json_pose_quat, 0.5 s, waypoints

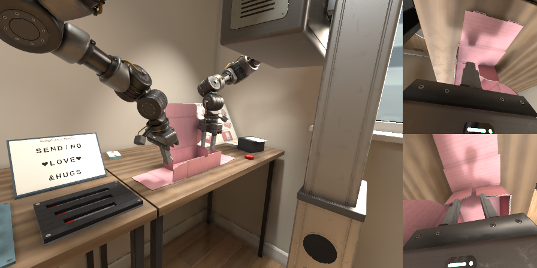R 398 -134 76, 9 0 -100, -100 0 -9, 46. L 347 145 81, 9 -35 -93, 99 0 10, 0. Base. Camera -147 540 299, 65 -74 -19, -75 -66 5
{"right": {"position": [0.398, -0.134, 0.076], "rotation": [0.030, -0.706, 0.707, -0.032], "gripper": 0.046}, "left": {"position": [0.347, 0.145, 0.081], "rotation": [0.162, 0.701, 0.688, -0.092], "gripper": 0.000}, "base": [0.000, 0.000, 0.000]}

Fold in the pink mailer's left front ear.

{"right": {"position": [0.396, -0.135, 0.066], "rotation": [0.026, -0.706, 0.707, -0.028], "gripper": 0.049}, "left": {"position": [0.295, 0.147, 0.067], "rotation": [0.142, 0.698, 0.694, -0.102]}}
